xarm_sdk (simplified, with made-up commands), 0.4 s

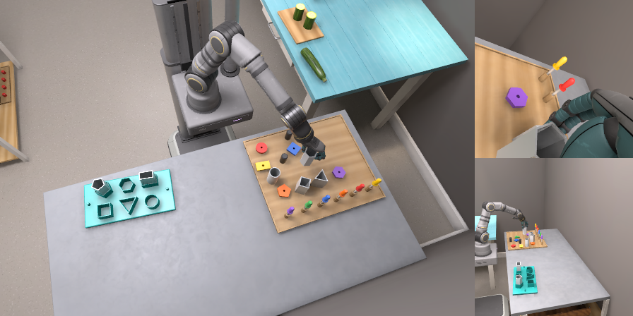R 471 288 981, 0 0 -100, 71 70 0, 35, tips 12 14 105, 20 61 106, 6 61 105. Base. Camera 821 -162 1988, -38 17 -91, 33 94 4
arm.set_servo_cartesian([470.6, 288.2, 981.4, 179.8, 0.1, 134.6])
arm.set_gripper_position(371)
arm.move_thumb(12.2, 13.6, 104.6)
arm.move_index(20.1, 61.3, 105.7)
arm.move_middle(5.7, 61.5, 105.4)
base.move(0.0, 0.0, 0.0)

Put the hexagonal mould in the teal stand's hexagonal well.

arm.set_servo_cartesian([447.0, 174.0, 996.9, 180.0, 0.1, 126.2])
arm.set_gripper_position(214)
arm.move_thumb(13.7, 35.4, 99.6)
arm.move_index(18.9, 49.8, 103.3)
arm.move_middle(5.2, 50.6, 102.3)
base.move(0.0, 0.1, 0.0)
